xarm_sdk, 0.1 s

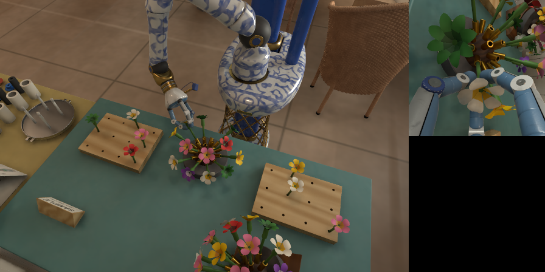R 351 -145 102, 52 69 -50, 84 -30 45, 8, tips 0 -9 145, 12 6 145, -12 6 145. Base. Camera 899 139 867, -55 -22 -81, -36 93 -1
arm.set_servo_cartesian([350.8, -144.6, 102.0, 138.1, -47.3, 103.7])
arm.set_gripper_position(48)
arm.move_thumb(0.0, -9.3, 144.8)
arm.move_index(11.7, 6.4, 144.7)
arm.move_middle(-12.0, 5.8, 145.1)
base.move(0.0, 0.0, 0.0)

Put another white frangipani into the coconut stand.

arm.set_servo_cartesian([354.0, -140.4, 98.8, 138.2, -47.2, 103.5])
arm.set_gripper_position(0)
arm.move_thumb(0.0, -7.8, 143.6)
arm.move_index(-0.3, 6.2, 139.7)
arm.move_middle(2.0, 3.9, 138.4)
base.move(0.0, 0.1, 0.0)
